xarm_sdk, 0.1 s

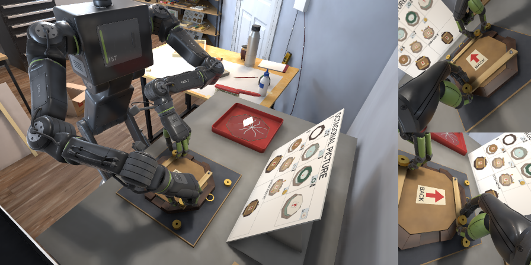R 597 -183 54, -1 0 -100, 39 92 -1, 28, tips 15 25 124, 24 68 126, 6 69 126, -10 41 66, -21 39 59. L 436 -61 56, 0 -1 -100, -100 4 0, 28, tips 15 -25 124, 24 -68 125, 6 -68 126, -10 -40 66, -21 -39 60. Base. Camera 879 -453 632, -50 59 -64, 74 67 4
right.set_servo_cartesian([596.6, -182.8, 53.9, -179.6, -0.2, 156.9])
right.set_gripper_position(248)
right.move_thumb(15.2, 25.5, 124.3)
right.move_index(24.1, 68.3, 125.5)
right.move_middle(5.7, 68.7, 125.7)
right.move_ring(-9.7, 40.5, 65.6)
right.move_little(-21.1, 38.8, 59.4)
left.set_servo_cartesian([436.0, -60.7, 55.7, 179.9, -0.6, -92.6])
left.set_gripper_position(246)
left.move_thumb(15.1, -25.1, 124.3)
left.move_index(24.0, -67.9, 125.2)
left.move_middle(5.7, -67.8, 125.7)
left.move_ring(-9.9, -40.4, 65.6)
left.move_little(-21.3, -39.5, 59.5)
base.move(0.0, 0.0, 0.0)

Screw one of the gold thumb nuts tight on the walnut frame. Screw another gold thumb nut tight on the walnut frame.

right.set_servo_cartesian([598.2, -182.5, 52.3, -179.7, -0.3, 177.4])
right.set_gripper_position(247)
right.move_thumb(15.4, 25.6, 124.3)
right.move_index(24.1, 68.2, 125.5)
right.move_middle(5.8, 68.6, 125.7)
right.move_ring(-9.8, 40.6, 65.8)
right.move_little(-21.6, 38.8, 59.5)
left.set_servo_cartesian([436.6, -61.0, 53.5, 180.3, -0.2, -69.6])
left.move_thumb(15.7, -25.7, 124.3)
left.move_index(23.9, -67.4, 125.2)
left.move_middle(5.7, -67.9, 125.7)
left.move_ring(-9.9, -40.4, 65.8)
left.move_little(-21.1, -39.5, 59.6)
